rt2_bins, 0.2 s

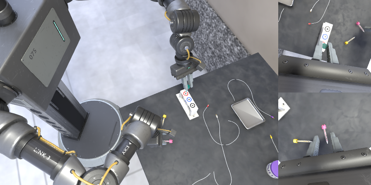R 559 -115 60, 37 8 -93, 20 -98 0, 32. L 616 110 148, 29 -32 -90, -73 -68 0, 14. Camera 569 -351 969, -16 42 -90, 97 25 -6

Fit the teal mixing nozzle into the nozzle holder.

0 128 128 128 128 128 128 180 128 128 126 128 128 128 255
